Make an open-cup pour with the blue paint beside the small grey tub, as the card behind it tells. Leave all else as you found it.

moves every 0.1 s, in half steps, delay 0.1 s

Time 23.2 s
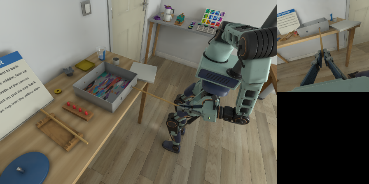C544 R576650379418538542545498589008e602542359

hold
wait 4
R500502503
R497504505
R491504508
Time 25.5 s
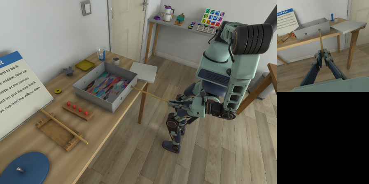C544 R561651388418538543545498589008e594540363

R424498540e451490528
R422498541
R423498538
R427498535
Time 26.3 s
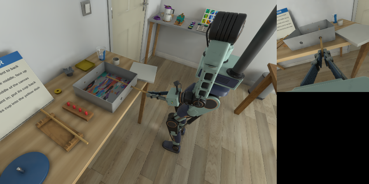C544 R532650402418538543545498589008e579536373

hold
hold
hold
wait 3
R484500508
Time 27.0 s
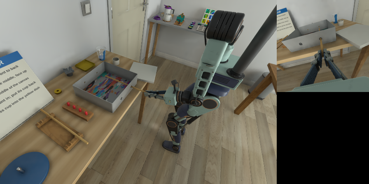C544 R531651403418538542545498589008e577536374

R466500515
R457500520497500500500
R457500520
R461498519500500500500
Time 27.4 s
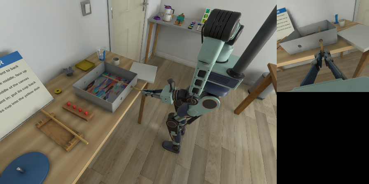C544 R525651406418538542545499589008e575536376

R469500516
R482500510
hold
hold
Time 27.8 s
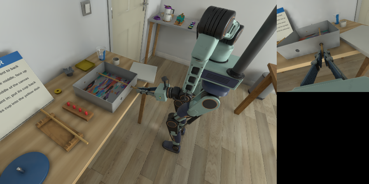C544 R518651409418538542545499589008e572535379

R500500500
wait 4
R499500498
R497500500
R493500504
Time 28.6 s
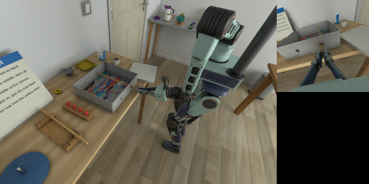C544 R518651409418538542545499589008e571535379

R488498505
R487498506
R490500506
R490500506
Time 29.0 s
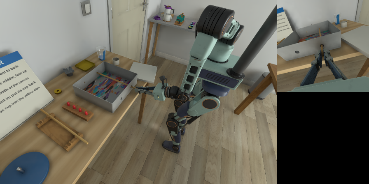C544 R515650410418538542546499589008e570535380

R488500505
hold
hold
R500500500
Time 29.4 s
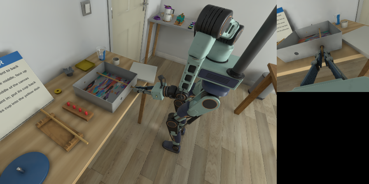C544 R514651411418538542545499589008e570535381

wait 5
R493500504
R488500507
R485502510
R485502510
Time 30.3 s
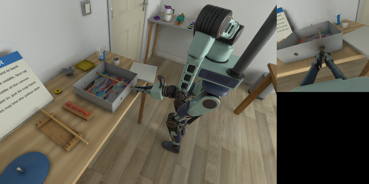C544 R512651412418538542545499589008e569535382

hold
hold
hold
R500500500500500500520
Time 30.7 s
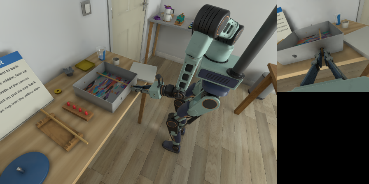C544 R510651413418538542545499589008e568536382

hold
hold
hold
hold
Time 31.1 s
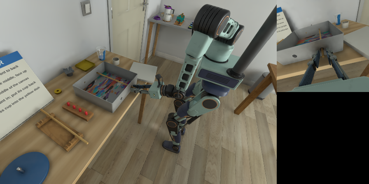C544 R510651413418538542545499589028e568536382

hold
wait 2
R519484489
R540468479
R549456475
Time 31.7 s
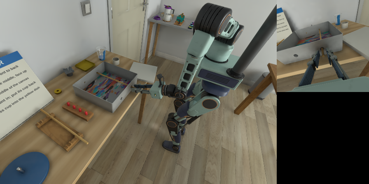C544 R513649411418538542545499589028e569534382

R546454477
R530456486
R513462494
R502476499
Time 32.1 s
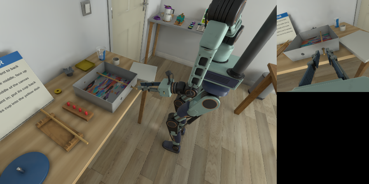C544 R521638407418538542545499589028e576523382

hold
hold
hold
hold
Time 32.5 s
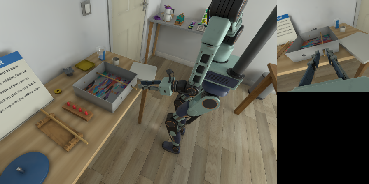C544 R521637407418538542545499589028e577522382

B500504500
B500510500
B500517500
B500524499
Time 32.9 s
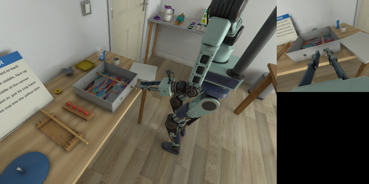C544 R520637404418538542545499589028e575522379

B500529499
B500532499
B500533500
B500533500
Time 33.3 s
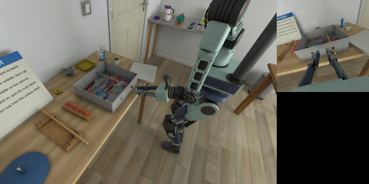C544 R514637394418538542546499589028e571522370

B500531499
B500527499
B500523500
B500517500
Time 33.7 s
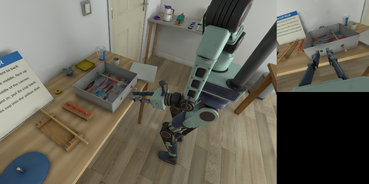C544 R508637382418538543546499589028e565522358

B500509500
hold
hold
hold
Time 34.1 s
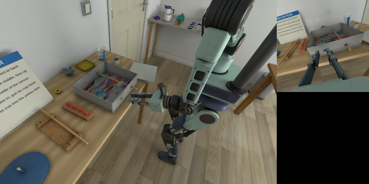C544 R507637379418538543546499589028e562522354

hold
hold
R488498473497500497500
R472496445495502491500
R462496423493502488500
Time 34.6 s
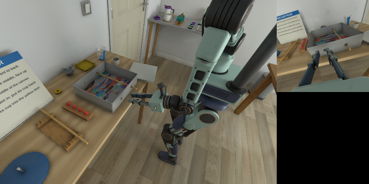C544 R506637377418539542546499589028e563521354

R457494411491502486500
R453494403493502485500
R451494400493502485500
R450494399490502485500
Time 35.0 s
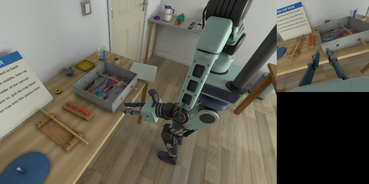C544 R496636356425551542548499588028e562519357

R452494399490502485500
R452492399490502485500
R452494402491502486500
R450494399490500488500
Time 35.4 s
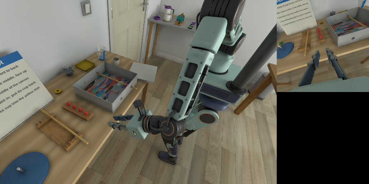C544 R485635334433562541551499586028e558525356

R453498403490500488500
R459512420491500489500
R470532439494500492500
R485544466
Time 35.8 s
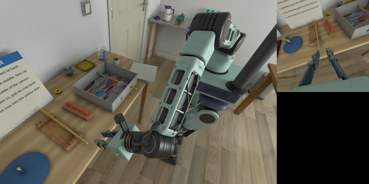C544 R477635317439570538552499585028e555536353

R495544488
R499528498498498501500
hold
hold
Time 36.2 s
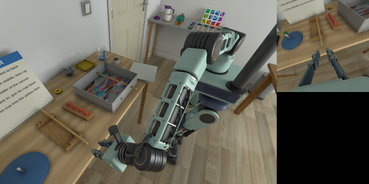C544 R475644312440571537552500585028e554545350

hold
hold
hold
hold
R482508513
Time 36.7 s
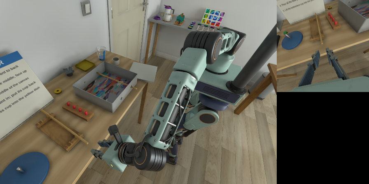C544 R475644312440571536552500585028e554545351

R462518524
R448524531
R445524531500502500500
R450526531
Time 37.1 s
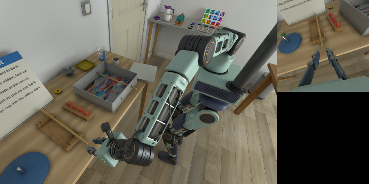C544 R466647317440571537552500585028e551549352

R461526525
R472524516
R479522512
R488514507
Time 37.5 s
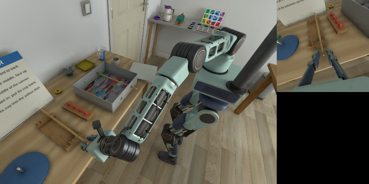C544 R459653322441571537553500585028e548557355

hold
hold
hold
R499500498500500500472
hold
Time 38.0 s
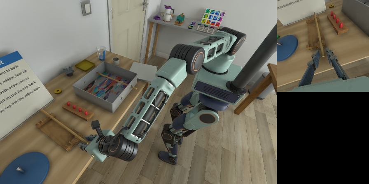C544 R458654323440571537553500585028e547558355

hold
hold
hold
hold
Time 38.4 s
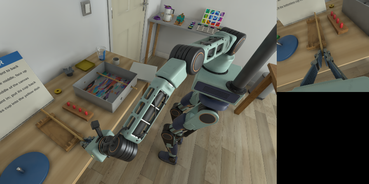C544 R457654323440571537553500585009e547559355

hold
hold
R501472502e496474508
R501442502e496448517
R502416512503498503500
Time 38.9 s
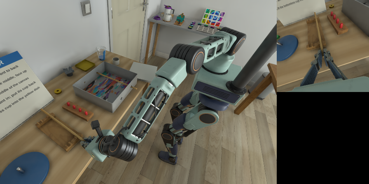C544 R458652323440571537553500585008e547557355

R505410525505498506500
R511414548509496511500
R518424571514494514500
R525440583514496514500
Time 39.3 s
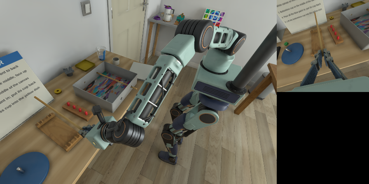C544 R459634328436567537550500587008e548537360

R532452588512496511500
R540462592509496508500
R547470594507496505500
R553480591503496500500e525434542
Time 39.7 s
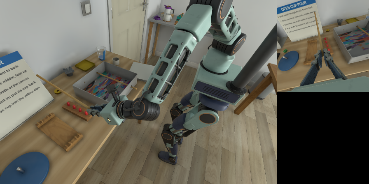C544 R467621349427557539545497589008e556513368

R559490589500498497500e523440546
R566500585498500494500
R572506580495500491500
R577514574493502488500
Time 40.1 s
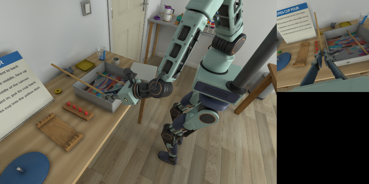C544 R480619368428559536543497590008e562501378

R579522567490502485500
R577528555489504483500
R567530543490504485500
R540534524
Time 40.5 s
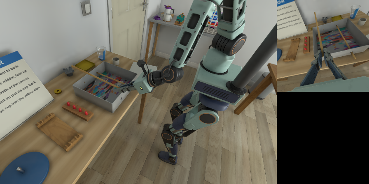C544 R495623380434567532544500590008e566495384

R516538507499502496500
R503526500
R500508500499500498500
hold
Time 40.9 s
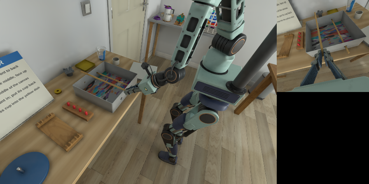C544 R500630384437571532545500589008e563497384

hold
hold
hold
hold
R492520506
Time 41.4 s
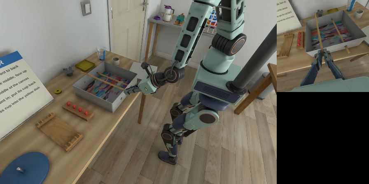C544 R500630384437571531545500589008e564496384

R488540510500498497500
R486542509
R493528504499498498500
R497512500
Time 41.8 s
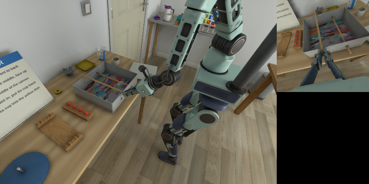C544 R498637385438572531544499590008e558502383

R500504500499500498500
hold
hold
R502502499500500500516
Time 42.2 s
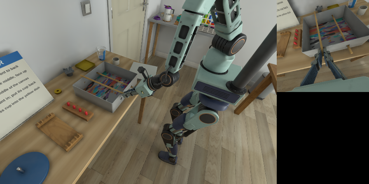C544 R498637385438572531544500590008e558502383

hold
hold
hold
hold
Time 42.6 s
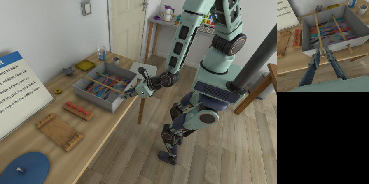C544 R498638385438572531544500590025e557502383

hold
R498502501504500507500
R498502501508500516500
R499504498512500524500
R499504498514500530500
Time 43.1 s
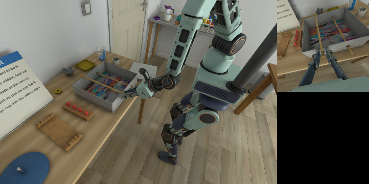C544 R498638386434568533544500590025e556505380

R500506500516500531500
R502504499514500530500
R502502499512500527500
R502502499509500521500
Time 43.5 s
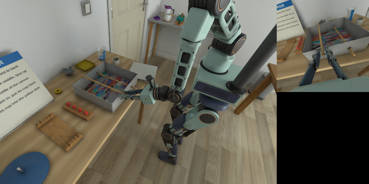C544 R498639385421548539544500590025e553517368

hold
R500500500503500503500
R498500501
hold
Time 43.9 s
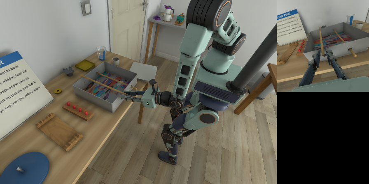C544 R498639385417539541544500590025e553524363

hold
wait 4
R500500500500500500476
hold
hold
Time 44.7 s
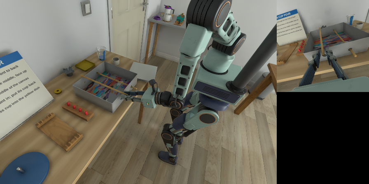C544 R498639385417539541544500590025e553524363

hold
hold
hold
hold
